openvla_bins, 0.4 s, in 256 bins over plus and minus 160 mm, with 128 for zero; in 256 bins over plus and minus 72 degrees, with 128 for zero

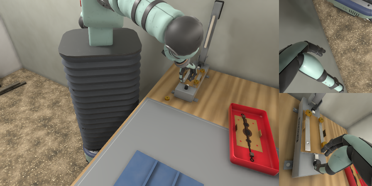R 220 -65 876, -3 77 64, 92 -23 32, 31, tips 13 17 104, 20 61 105, 5 61 105. L -350 -144 1509, -75 38 55, -66 -49 -57, 81, tips 13 10 103, 18 -89 104, 3 -89 105. Base. Camera 1366, 3 -77 -64

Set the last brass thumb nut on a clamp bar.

84 142 118 130 74 83 100 128 128 128 128 128 128 128 128 128 128 128 128 128 128 128 255 128 128 128 128 128 128 128 128 128 128 128 128
